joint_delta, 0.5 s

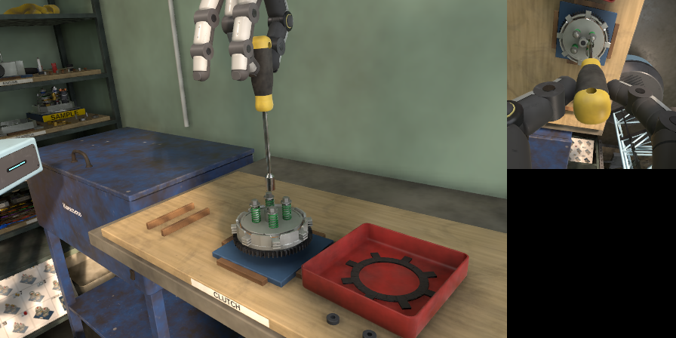R joints -7 19 -11 95 3 67 116, 700 -21 340, 0 -1 -100, -51 -86 0, 26, tips 0 -26 175, 30 94 176, 0 24 177, -30 94 176. Torso joints 497. Camera 723 -590 371, -7 94 -32, 100 5 -7

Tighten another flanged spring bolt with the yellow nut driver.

R553497575504477496065485t500514496i500501500m500478492r500500500
